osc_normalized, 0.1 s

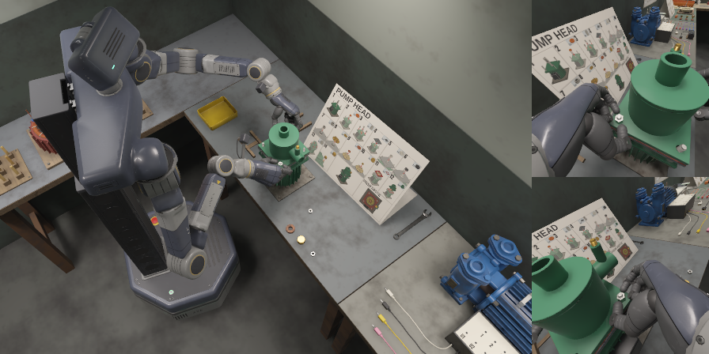R 459 -116 172, 60 49 -64, 63 -78 -1, 9, tips 18 30 107, 18 63 108, 7 43 74, -10 40 66, -22 39 59. L 517 3 171, -27 -51 -82, -88 48 -1, 11, tips 17 -30 106, 17 -67 107, 6 -44 74, -10 -41 65, -21 -39 59. Base. Camera 186 -903 1466, 14 50 -86, 95 -31 -3

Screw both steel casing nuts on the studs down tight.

[-0.003, -0.001, 0.001, 0.007, -0.020, 0.101, 0.82, 0.001, 0.011, -0.001, 0.000, 0.000, 0.000, 0.000, 0.000, 0.000, 0.000, 0.000, 0.000, 0.000, 0.000, 0.000, 0.000, 0.000, 0.000, 0.001, -0.006, 0.075, 0.91, 0.005, -0.025, -0.013, 0.006, 0.031, -0.013, 0.000, 0.000, -0.013, 0.000, 0.000, 0.000, 0.000, -0.004, -0.009, 0.000, 0.000, 0.000]
